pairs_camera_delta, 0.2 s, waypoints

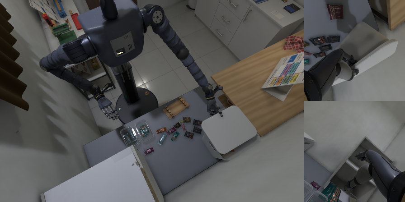R -233 87 997, 47 83 29, 41 8 -91, 96, tips 15 -12 123, 21 106 124, 4 106 125, -13 107 122, -28 104 102. L 488 107 1103, 32 74 -59, -9 -59 -80, 2, tips 14 -35 123, 23 -52 125, 5 -52 124, -10 -43 56, -22 -42 51. Base. Camera 1274, -3 -41 -91

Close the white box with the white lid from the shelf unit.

R: position x=+0 y=+0 z=+0 thumb thumb_x=+0 thumb_y=+0 thumb_z=+0 index index_x=+0 index_y=+0 index_z=+0 ring ring_x=+0 ring_y=+0 ring_z=+0 | L: position x=-1 y=+2 z=+4 rotation rx=-0.2 ry=+0.1 rz=+0.0 grip=-2 thumb thumb_x=+2 thumb_y=-33 thumb_z=-16 index index_x=-3 index_y=+16 index_z=-7 middle middle_x=+0 middle_y=+14 middle_z=-8 ring ring_x=+0 ring_y=+1 ring_z=+0 little little_x=+0 little_y=+0 little_z=+0
